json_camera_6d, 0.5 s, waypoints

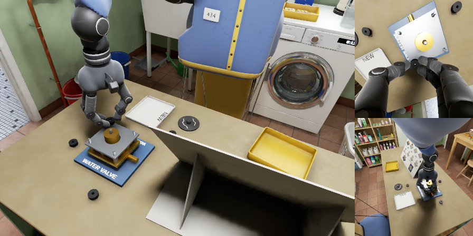R -191 -5 684, -3 75 66, -85 33 -41, 17, tips 0 -20 177, 15 20 179, -15 20 178. Camera 552, 3 -75 -66
{"arm": {"position": [-0.191, -0.005, 0.684], "rotation": [0.526, 0.572, -0.629, -0.850, 0.332, -0.410], "gripper": 0.017, "thumb": [0.000, -0.020, 0.177], "index": [0.015, 0.020, 0.179], "middle": [-0.015, 0.020, 0.178]}}

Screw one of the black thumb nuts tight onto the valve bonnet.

{"arm": {"position": [-0.191, -0.003, 0.685], "rotation": [0.297, 0.635, -0.713, -0.955, 0.179, -0.238], "gripper": 0.000, "thumb": [0.000, -0.007, 0.173], "index": [0.015, 0.011, 0.175], "middle": [-0.015, 0.012, 0.175]}}
